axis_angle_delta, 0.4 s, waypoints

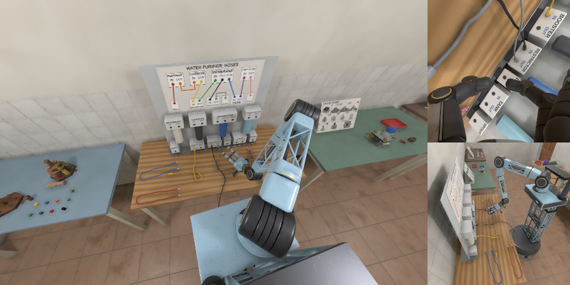R 603 -148 893, 84 19 -50, 36 48 80, 24, tips 0 -25 158, 30 125 157, 0 23 160, -30 125 157. Base. Head -16 50. Camera 14 182 1892, 62 -18 -77, -28 -96 0

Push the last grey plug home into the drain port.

position: -7.7 -3.9 0.2; rotation: -0.05 0.04 -1.00 25.7; gripper: 2.4; thumb: 0.0 0.0 0.0; index: 0.0 -0.1 0.0; middle: 0.0 0.0 0.0; ring: 0.0 -0.1 0.0
base: 0.0 0.0 0.0
